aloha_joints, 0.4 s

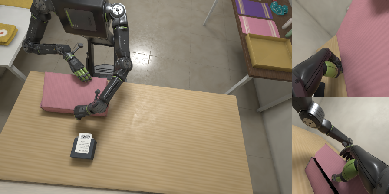R joints 28 32 -63 133 -3 -47 50, 374 58 159, 38 51 -77, 60 49 62, 71, tips 16 4 125, 21 90 125, 4 89 125, -12 89 121, -27 88 109. L joints 63 15 -55 46 96 -70 -71, 596 52 68, 1 -17 -99, -9 98 -17, 0, tips 14 -40 124, 21 -49 125, 4 -49 125, -13 -51 122, -27 -53 109. Torso joints 435. Base. Camera 910 390 1082, -43 5 -90, -8 99 10
[1.091, 0.265, -0.955, 0.798, 1.680, -1.217, -1.237, 0.00, 0.014, -0.040, 0.124, 0.021, -0.049, 0.125, 0.004, -0.049, 0.125, -0.013, -0.051, 0.122, -0.027, -0.053, 0.109, 0.484, 0.561, -1.101, 2.326, -0.045, -0.825, 0.866, 0.73, 0.016, 0.004, 0.125, 0.021, 0.090, 0.125, 0.004, 0.089, 0.125, -0.012, 0.089, 0.121, -0.027, 0.088, 0.109, 0.435, 0.000, 0.000, 0.000]

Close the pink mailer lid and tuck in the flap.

[1.091, 0.264, -0.955, 0.797, 1.681, -1.218, -1.238, 0.00, 0.015, -0.044, 0.123, 0.021, -0.048, 0.125, 0.004, -0.049, 0.125, -0.013, -0.052, 0.122, -0.027, -0.054, 0.109, 0.455, 0.572, -1.091, 2.280, -0.080, -0.735, 0.873, 0.73, 0.011, 0.004, 0.124, 0.021, 0.090, 0.125, 0.004, 0.089, 0.125, -0.012, 0.089, 0.121, -0.028, 0.092, 0.108, 0.435, 0.000, 0.000, 0.000]
